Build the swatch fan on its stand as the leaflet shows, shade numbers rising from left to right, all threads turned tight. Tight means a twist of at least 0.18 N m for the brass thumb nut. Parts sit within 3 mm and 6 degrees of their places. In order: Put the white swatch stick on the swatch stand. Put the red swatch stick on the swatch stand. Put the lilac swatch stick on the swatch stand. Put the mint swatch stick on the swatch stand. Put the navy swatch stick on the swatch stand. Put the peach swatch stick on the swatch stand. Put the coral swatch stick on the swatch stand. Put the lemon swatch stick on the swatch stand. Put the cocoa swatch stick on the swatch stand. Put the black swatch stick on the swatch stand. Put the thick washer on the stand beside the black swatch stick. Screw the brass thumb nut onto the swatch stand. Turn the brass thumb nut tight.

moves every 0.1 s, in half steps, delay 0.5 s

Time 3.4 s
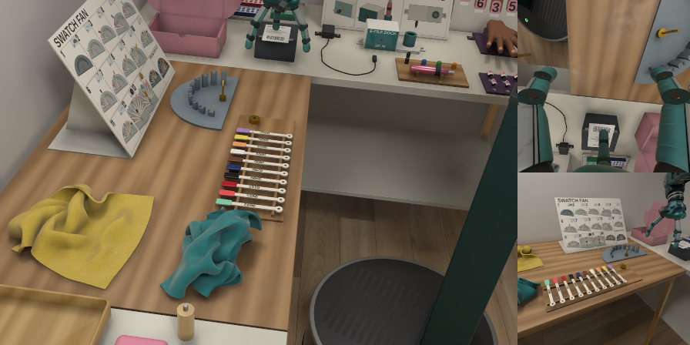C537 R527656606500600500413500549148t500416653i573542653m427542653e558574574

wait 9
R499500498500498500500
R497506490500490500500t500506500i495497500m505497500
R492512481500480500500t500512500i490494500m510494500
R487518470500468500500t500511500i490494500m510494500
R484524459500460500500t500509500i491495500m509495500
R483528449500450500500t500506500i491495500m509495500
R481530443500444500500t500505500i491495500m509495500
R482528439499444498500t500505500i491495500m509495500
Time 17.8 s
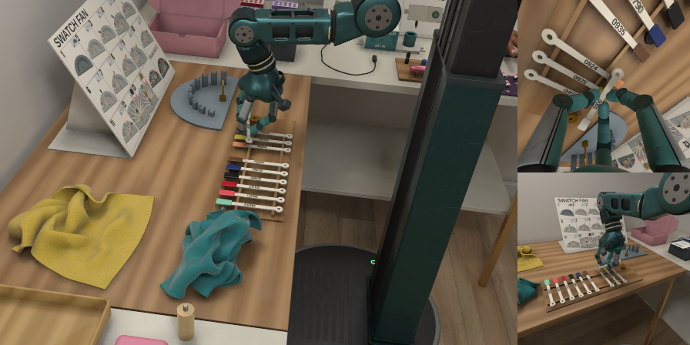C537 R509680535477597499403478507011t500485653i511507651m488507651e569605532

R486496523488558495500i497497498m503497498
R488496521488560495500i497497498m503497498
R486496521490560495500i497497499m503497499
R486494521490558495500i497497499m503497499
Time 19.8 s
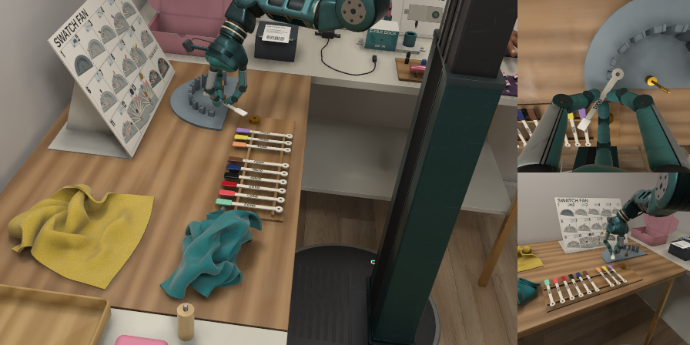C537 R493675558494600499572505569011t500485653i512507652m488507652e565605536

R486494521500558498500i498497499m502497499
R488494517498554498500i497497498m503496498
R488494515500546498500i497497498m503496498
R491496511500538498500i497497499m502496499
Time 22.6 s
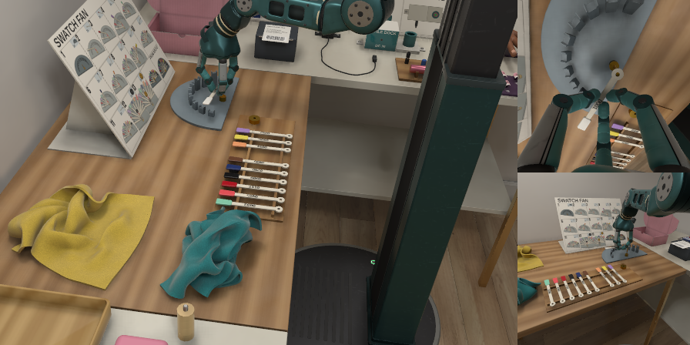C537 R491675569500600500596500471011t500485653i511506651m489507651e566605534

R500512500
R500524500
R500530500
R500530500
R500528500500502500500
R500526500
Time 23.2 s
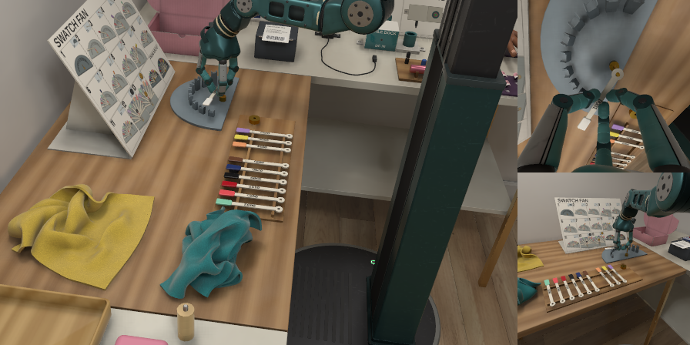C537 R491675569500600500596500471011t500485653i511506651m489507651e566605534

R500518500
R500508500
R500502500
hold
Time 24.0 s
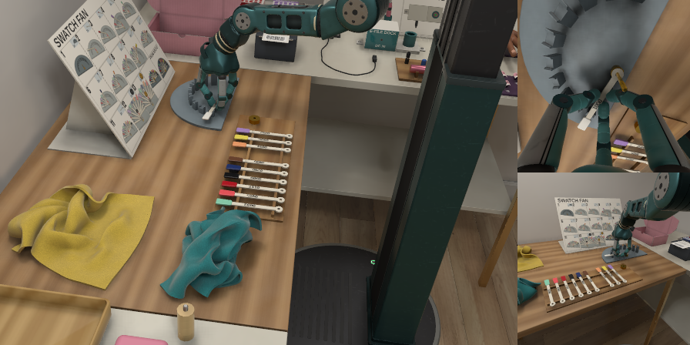C537 R491685569500600500595500470011t500485653i511506651m489507651e564605536

Rt500496499i505503501m495503501
Rt500496500i505503501m495503501
Rt500498500m497502500
Ri501501500
hold
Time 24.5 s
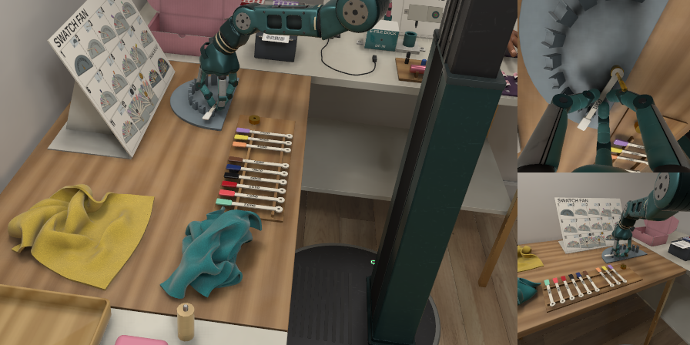C537 R492685569500600500595500470013t500484653i512507652m488507652e564605536

hold
R500486500500498500500
R500470498500494500500
R503462490500482502500
R506464480500468502500
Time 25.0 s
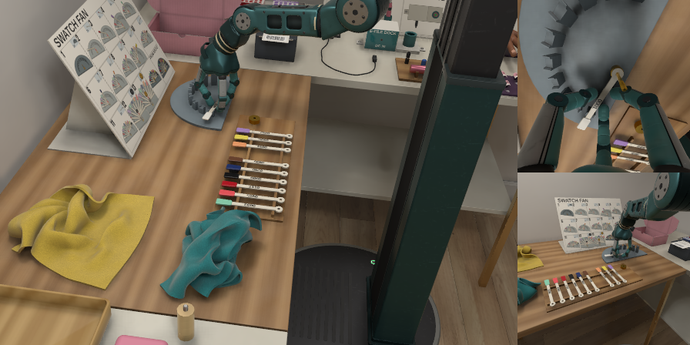C537 R492685569500600500595500470023t500480652i517510653m483510652e564605536

R507472473500452502500
R507480469500442502500
R509488467500440502500
R507492467500440502500
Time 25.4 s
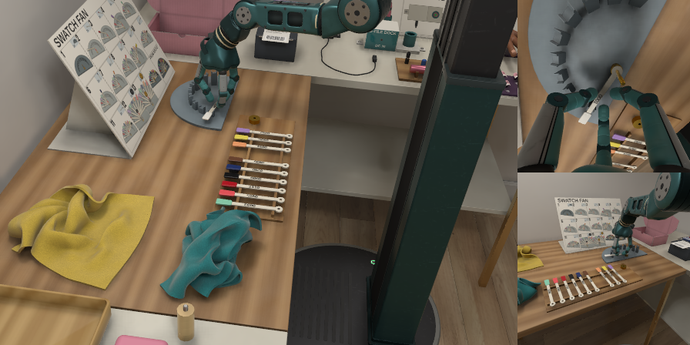C537 R492680568500600500597500476023t500480652i517510653m483510652e566605535

R507496467498438502500
R507498467498438504500
R509500467500438504500
R509502467502440504500
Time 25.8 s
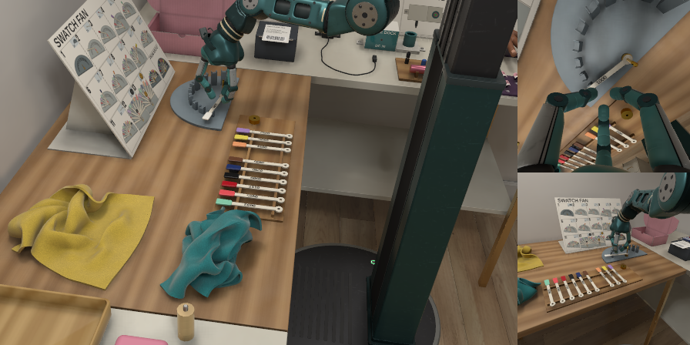C537 R493675561498600500599502516023t500480652i517510653m483510652e569605533

R507504467502438504500
R507504467500438504500
R509504467500440504500
R509506467502440504500
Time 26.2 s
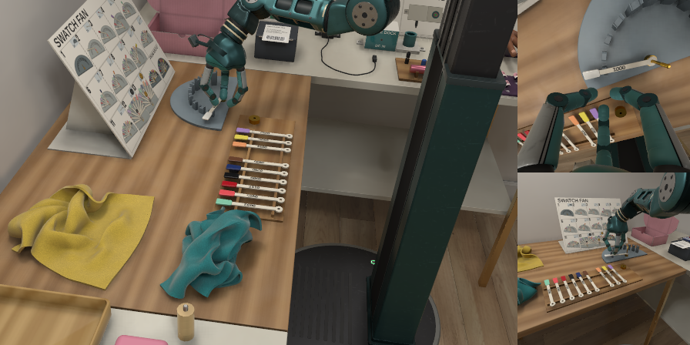C537 R495675554496600499581504559023t500480652i517510653m483510652e568605533

R509506465504438504500
R507504467504440504500
R507504467502440504500
R509506467501440506500
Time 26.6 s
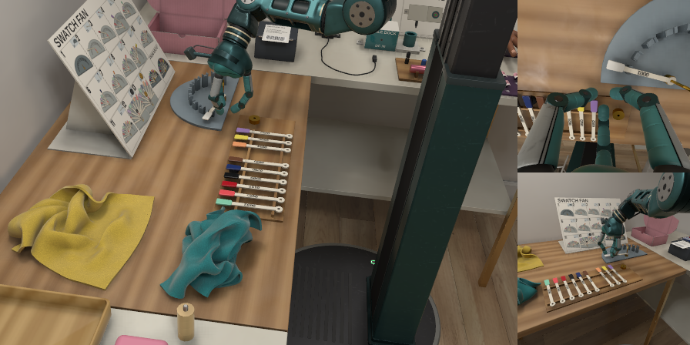C537 R497675547494600497550505586023t500480652i517510653m483510652e567605534

R509506467503440506500
R509506467505440507500
R509506467505440507500
R509506467505440507500
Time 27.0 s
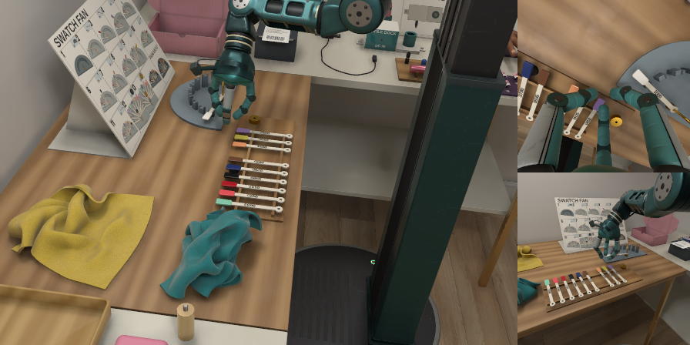C537 R499676539491600496500504600023t500480652i517510653m483510652e564605535

R507504467505440507500
R507504467505440509500
R509506467505440509500
R511506465507440509500
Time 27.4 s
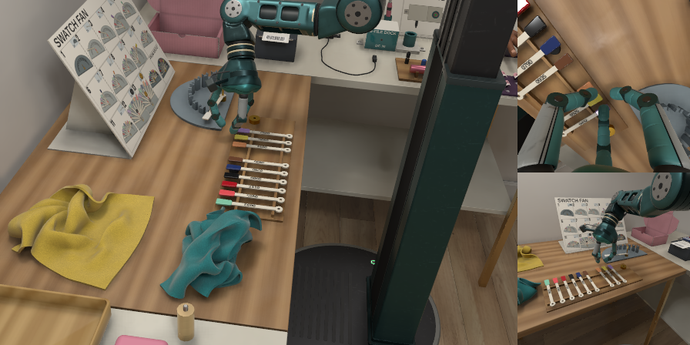C537 R501678532488599495461500592023t500480652i517510653m483510652e563605534

R511504465507440509500
R509504467507440509500
R509504469509440507500
R509502467509442507500
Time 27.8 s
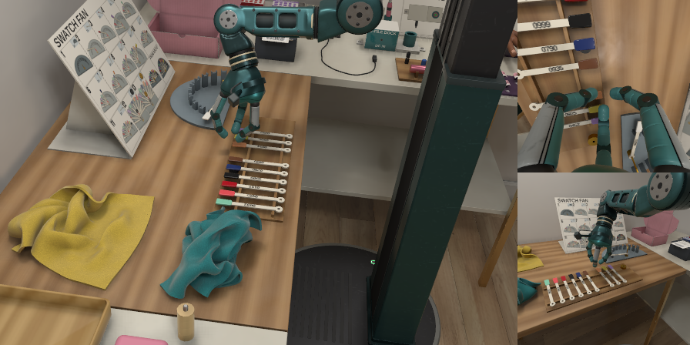C537 R503679524484598493421492560023t500480652i517510653m483510652e562605533

R509502467509440509500
R509502467509440507500
R509500467509442507500
R509500467512442505500
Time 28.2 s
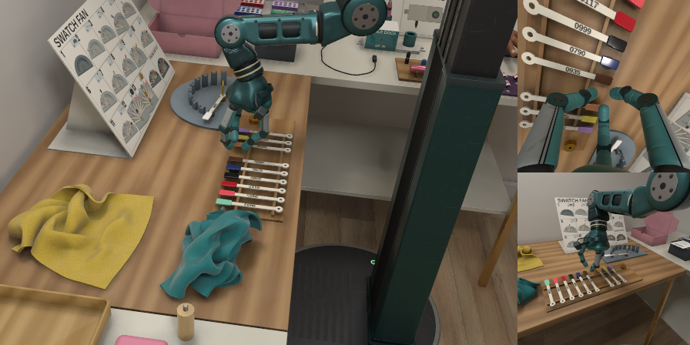C537 R504680517481598491404484524023t500480652i517510653m483510652e562605532

R511500467512440503500
R511498467512440503500
R513498465510440501500
R514496463510440499500
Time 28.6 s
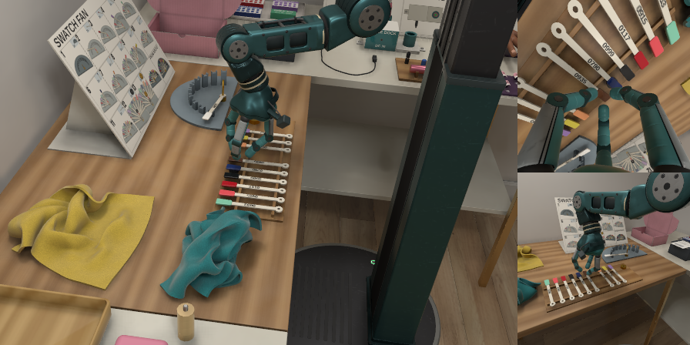C537 R507680510480597489405478478023t500480652i517510653m483510652e563605530

R514496463512440499500
R516494463512442497500
R518492460513444493500
R518492460513450489500
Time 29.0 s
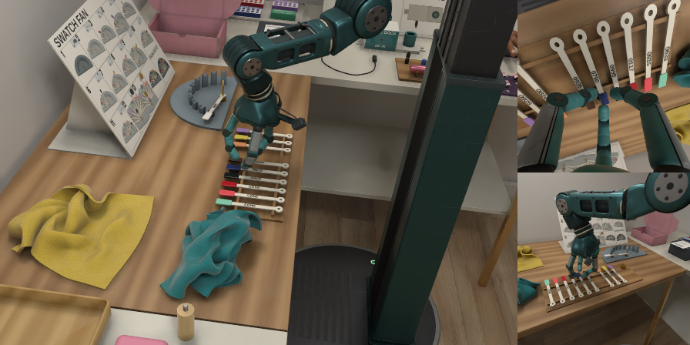C537 R510680502483598489429480432023t500480652i517510653m483510652e563605528

R518496464513460487500
R517500468511470487500
R512508479507484491500
R505516492504494496500
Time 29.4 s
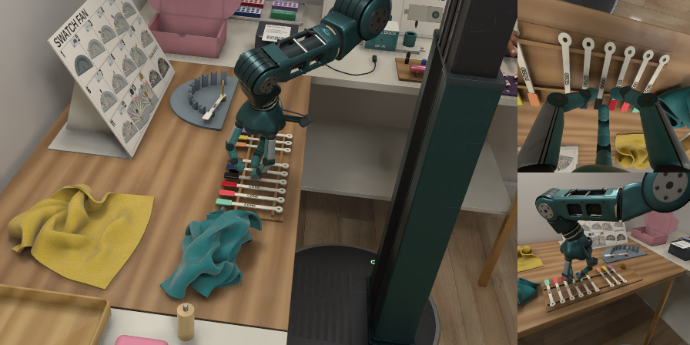C537 R513679494489599492461488409023t500480652i517510653m483510652e562605525

R502512498
hold
hold
hold
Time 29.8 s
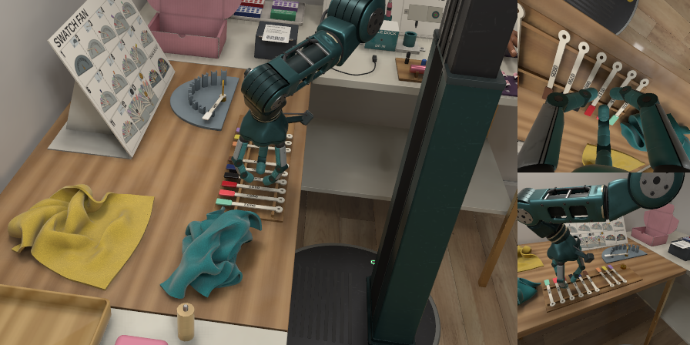C537 R517679487499600499487499401023t500480652i517510653m483510652e558603518

hold
hold
hold
R500514500
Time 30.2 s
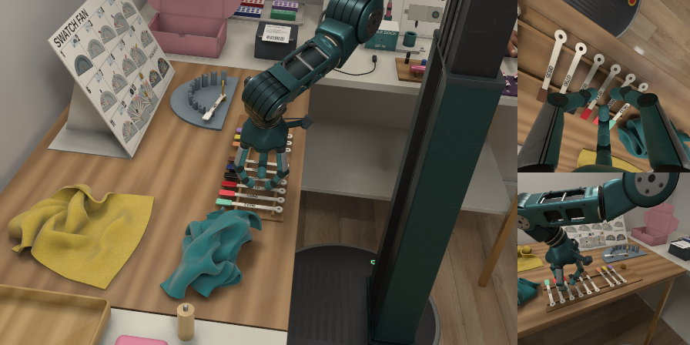C537 R517680487500600500489500401023t500480652i517510653m483510652e557603516

R500526500
R500528500
R500522500
R500512500
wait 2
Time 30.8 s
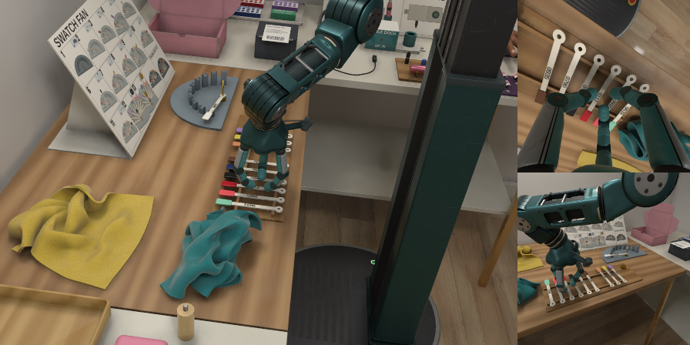C537 R517683487500600500489500401023t500480652i517510653m483510652e556603516

Rt500502500i497499500m502499500
Rt500505500i496497500m504498500
hold
Rt500504500i496498500m504498500
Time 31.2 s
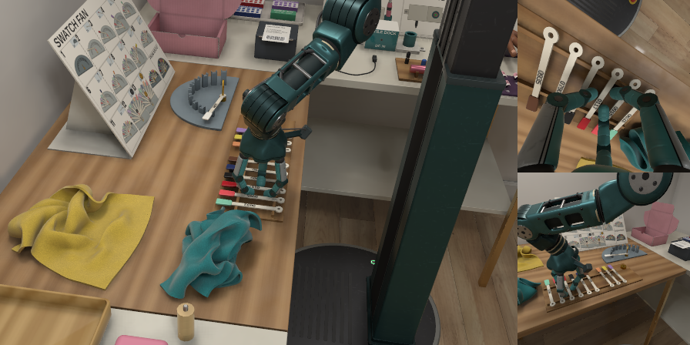C537 R517686486500600500489500401023t500480652i517510653m483510652e555602514

Rt500502499i497498498m503499499
Rt500504498i494497497m505497497
Ri495497497
Rt500505498m504497498
Rm503498499
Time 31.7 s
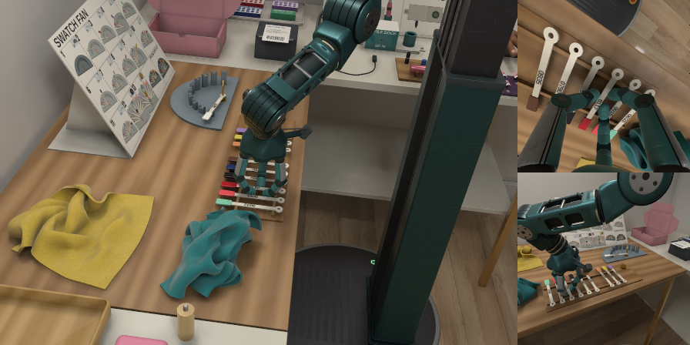C537 R517686487500600500489500401016t500484653i514508653m485508652e555602515

Ri497498499
Ri497498499
R500498500
R500486500
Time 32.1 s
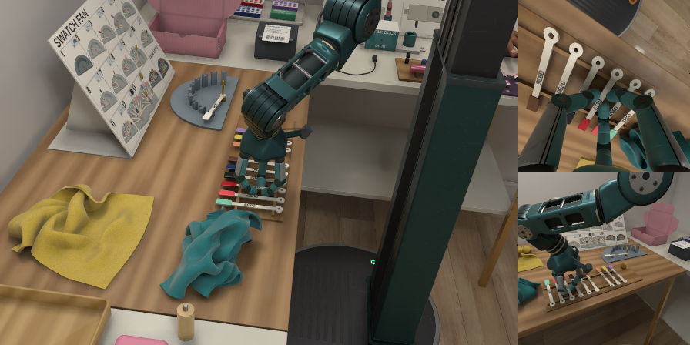C537 R517686487500600500489500401012t500485652i511507651m488507651e555602515

R498470504
R490462521498488500500
R480464544496474500500i497497499m502497499
R469472573498466502500i497497499m502497499
